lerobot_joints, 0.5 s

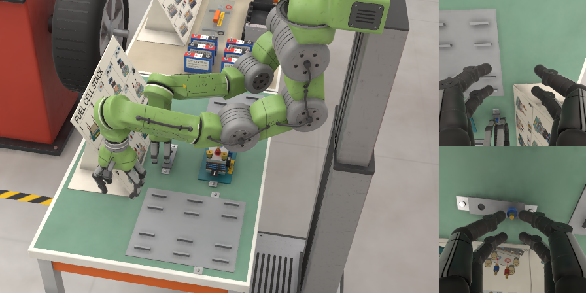R joints -39 15 12 78 132 132 72, 438 89 34, 0 0 -100, -15 99 0, 17, tips 19 -17 147, 18 16 147, -18 17 146, -18 -17 147. L joints 18 -11 68 52 125 142 -76, 491 329 134, 0 0 -100, 100 -5 0, 60, tips 18 38 147, 18 -38 146, -18 -38 146, -18 38 147. Torso joints 818. Base. Camera 117 1385 1296, 8 -73 -67, -99 -16 5
{"right_j1.pos": -38.6, "right_j2.pos": 15.2, "right_j3.pos": 11.5, "right_j4.pos": 77.7, "right_j5.pos": 132.0, "right_j6.pos": 131.8, "right_j7.pos": 71.7, "right_grip.pos": 13, "right_thumb_x.pos": 18.6, "right_thumb_y.pos": -16.7, "right_thumb_z.pos": 146.6, "right_index_x.pos": 18.4, "right_index_y.pos": 16.1, "right_index_z.pos": 146.9, "right_middle_x.pos": -18.4, "right_middle_y.pos": 16.5, "right_middle_z.pos": 146.5, "right_ring_x.pos": -18.4, "right_ring_y.pos": -16.5, "right_ring_z.pos": 146.7, "left_j1.pos": 17.6, "left_j2.pos": -10.8, "left_j3.pos": 68.3, "left_j4.pos": 52.4, "left_j5.pos": 124.7, "left_j6.pos": 141.7, "left_j7.pos": -76.0, "left_grip.pos": 47, "left_thumb_x.pos": 18.3, "left_thumb_y.pos": 37.7, "left_thumb_z.pos": 146.7, "left_index_x.pos": 18.4, "left_index_y.pos": -37.9, "left_index_z.pos": 146.5, "left_middle_x.pos": -18.4, "left_middle_y.pos": -37.8, "left_middle_z.pos": 146.4, "left_ring_x.pos": -18.4, "left_ring_y.pos": 37.8, "left_ring_z.pos": 146.7, "t1.pos": 818.4, "forward.pos": 0.0, "left.pos": 0.0, "turn_left.pos": 0.0}

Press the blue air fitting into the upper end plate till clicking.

{"right_j1.pos": -38.6, "right_j2.pos": 15.2, "right_j3.pos": 11.6, "right_j4.pos": 77.7, "right_j5.pos": 132.0, "right_j6.pos": 131.8, "right_j7.pos": 71.7, "right_grip.pos": 0, "right_thumb_x.pos": 18.6, "right_thumb_y.pos": -6.7, "right_thumb_z.pos": 146.6, "right_index_x.pos": 18.4, "right_index_y.pos": 4.9, "right_index_z.pos": 147.0, "right_middle_x.pos": -18.4, "right_middle_y.pos": 7.2, "right_middle_z.pos": 146.6, "right_ring_x.pos": -18.4, "right_ring_y.pos": -7.1, "right_ring_z.pos": 146.8, "left_j1.pos": 17.6, "left_j2.pos": -10.8, "left_j3.pos": 68.3, "left_j4.pos": 52.4, "left_j5.pos": 124.7, "left_j6.pos": 141.7, "left_j7.pos": -76.0, "left_grip.pos": 48, "left_thumb_x.pos": 18.3, "left_thumb_y.pos": 37.6, "left_thumb_z.pos": 146.7, "left_index_x.pos": 18.4, "left_index_y.pos": -38.4, "left_index_z.pos": 146.2, "left_middle_x.pos": -18.4, "left_middle_y.pos": -38.1, "left_middle_z.pos": 146.4, "left_ring_x.pos": -18.4, "left_ring_y.pos": 38.7, "left_ring_z.pos": 146.7, "t1.pos": 818.4, "forward.pos": -0.1, "left.pos": 0.0, "turn_left.pos": 0.0}
